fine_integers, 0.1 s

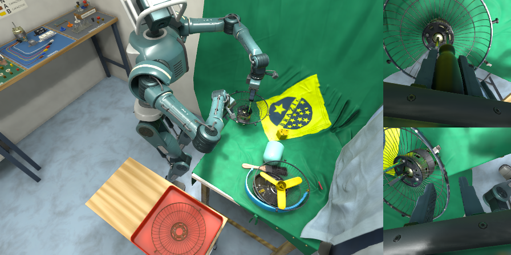R 382 -61 896, 28 30 -91, -62 -67 -41, 35. L 495 24 974, 0 -1 -100, -21 -98 1, 29. Base. Camera 328 -888 1820, -11 61 -78, 99 14 -4
38239,-6077,89572,-25530,9939,-2150,3453,49521,2391,97399,31142,-3311,5,2943,0,0,0

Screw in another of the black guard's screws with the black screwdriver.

38254,-6056,89598,-25531,9940,-2147,3453,49528,2390,97099,29219,-11273,-37,0,-5,2,-2
